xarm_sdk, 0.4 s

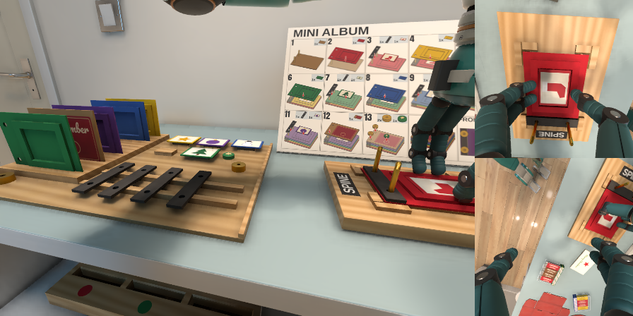R 422 -194 1030, 0 0 -100, 75 66 0, 114, tips 0 -66 145, 12 65 147, -12 65 147. L 527 -57 904, 2 -2 -100, -96 -28 -1, 52, tips 0 35 145, 12 -35 147, -12 -34 146. Base. Head 30 21. Camera 185 46 1020, 81 47 -36, 50 -87 0
right.set_servo_cartesian([421.5, -194.1, 1029.8, -179.9, 0.3, 131.3])
right.set_gripper_position(769)
right.move_thumb(0.0, -66.0, 145.2)
right.move_index(11.5, 65.1, 146.7)
right.move_middle(-11.5, 65.1, 146.9)
left.set_servo_cartesian([527.3, -57.0, 903.7, -179.5, -1.5, -73.9])
left.set_gripper_position(352)
left.move_thumb(0.0, 34.7, 145.2)
left.move_index(11.5, -35.0, 146.6)
left.move_middle(-11.5, -34.3, 146.1)
base.move(0.0, 0.0, 0.0)
head.move(30.0, 20.9)

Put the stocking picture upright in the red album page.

right.set_servo_cartesian([421.7, -194.2, 1029.9, -179.9, 0.3, 131.3])
right.move_thumb(0.0, -65.9, 145.2)
right.move_index(11.5, 66.1, 146.7)
right.move_middle(-11.5, 65.3, 146.8)
left.set_servo_cartesian([526.7, -57.3, 909.0, -179.5, -1.5, -73.9])
left.set_gripper_position(397)
left.move_thumb(0.0, 38.4, 145.2)
left.move_index(11.5, -36.9, 146.7)
left.move_middle(-11.5, -38.7, 146.9)
base.move(0.0, 0.2, 0.0)
